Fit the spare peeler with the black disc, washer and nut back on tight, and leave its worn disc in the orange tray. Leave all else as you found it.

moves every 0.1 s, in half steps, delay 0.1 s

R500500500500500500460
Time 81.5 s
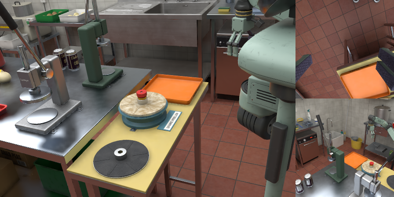C529 R585613540500600500426500433120e643594484

R490500499500510500460
R475502494500524500460e493496508
R451504490500534500460e484496522
R425504485500536500460e473496535
R407506481500536500467e462500550
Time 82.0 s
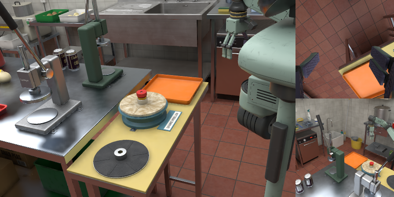C529 R577613538500600500414500448094e641593487

R401506479500536500500e456504557
R398508478499536502500e447498556
R398508478499534502500e443498555
R396506477500536500500e435498556
R398506478500536500500e433490547
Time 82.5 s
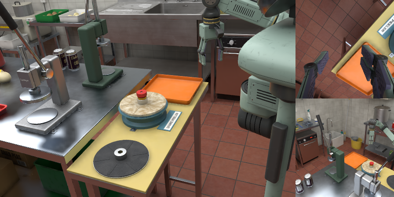C529 R550615532501600500402500479066e628592501

R396506477499536502500e430480538
R398506478499536502500
R398508478501536503500
R397506480501536503500e420480526
R397506480499536502500e414492530
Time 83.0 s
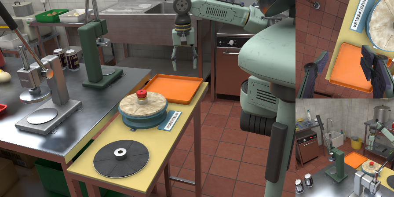C529 R521617526501600500401501514066e607585511

R397508480499536502500e409504533
R396510477501536503500e404506527
R395510479502536501500e401512524
R399512481502536501500e401512517
R403518480501536503500e412502504
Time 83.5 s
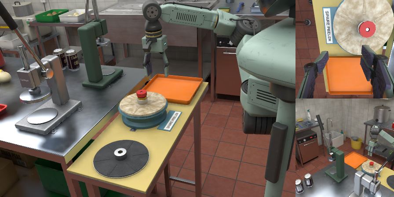C529 R493619520501600500411501546066e581586518

R413524481501538503500
R430526487501538503500
R458526494499536502500e464520507
R482524498499536502500e483526513
R496516501501526503500
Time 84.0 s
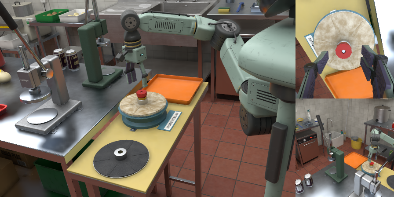C529 R474626516501600500433501574066e562587519

R500506500
R499500502500502500500
R499500502
R500500500500500500486
R508510503500508500500
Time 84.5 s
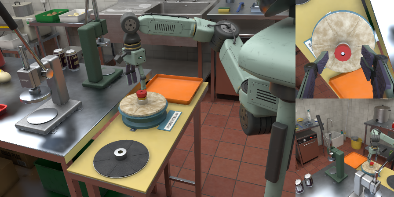C529 R474627516500600500439500579066e561589520

R517528506500518500500
R519540506500522500500
R508544503500518500500
R502536501500516500500
R500524500500514500500
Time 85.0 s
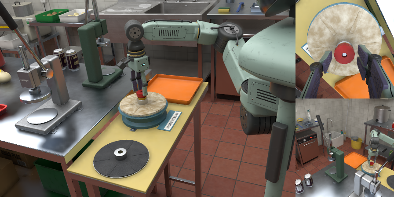C529 R477636517500600500452500588052e565591522

R500512500500510500500
hold
hold
R500500500500500500476
hold
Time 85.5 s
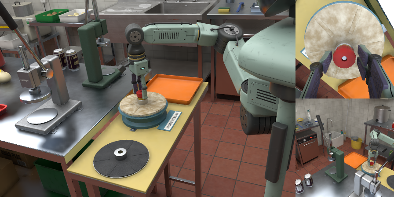C529 R477638517500600500458500591052e566592522

hold
hold
hold
hold
hold
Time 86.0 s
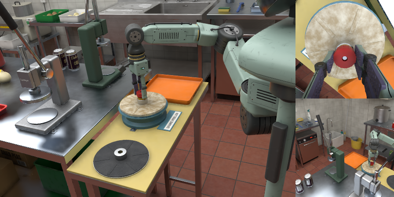C529 R477638517500600500458500591040e566592522

hold
hold
hold
R499498502499478502500
R499498502499452502500e499510504
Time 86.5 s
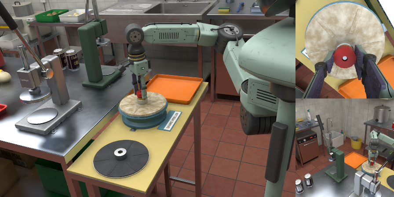C529 R477638517500600500456500590039e566592522

R500496500500422500500
R500496500500402500500
R500496500500392500500e492528510
R500494500500388500500
R500494500500388500500e493524508
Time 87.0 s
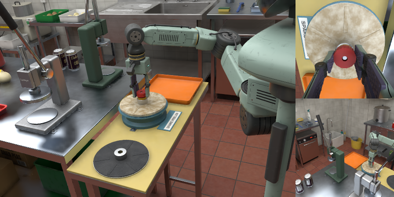C529 R477638517500600500404500527039e564598524

R500494500500392500500e494518506
R500494500500390500500e500498500
R500494500500390500500e500500500
R500494500500390500500e501490496
R500494500500388500500e501494498
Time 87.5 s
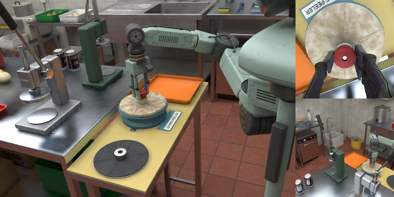C529 R477638517500600500428500431039e563602526

R500494500500390500500e497504501
R500494500500390500500e501494498
R500494500500390500500e498498499
R502494501500388500500e498498499
R502494501500388500500e499494497
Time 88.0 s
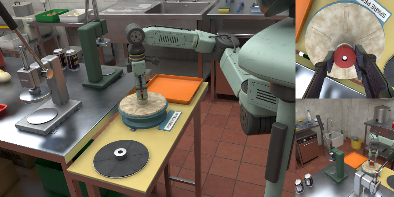C529 R477638517500600500523500403039e563602526

R502494501500390500500e496504501
R499494502500392500500e499494497
R499494502500390500500e499492497
R499494502500388500500e499492497
R501494503500390500500e499492497
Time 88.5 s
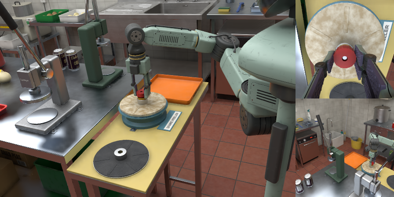C529 R477638517500600500593500462039e564602526

R501494503500392500500
R499494502502390501500e499494497
R499494502502388501500e499486496
R499494502502390501500e496502501
R499494502502390501500e501494498
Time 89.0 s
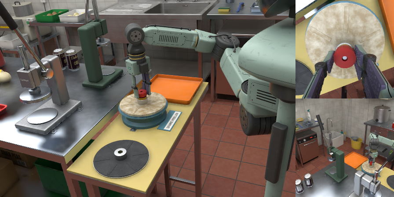C529 R477638517500600499572500569039e563602525

R499494502502398501500e501494498
R499494502502438501500
R499494502502478501500
hold
hold
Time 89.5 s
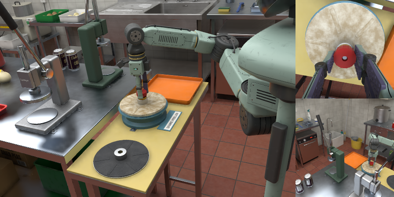C529 R477638517501600500521500598039e563603526

R499494502502502501510
R499494502502502501508
hold
hold
R500502500500508500500
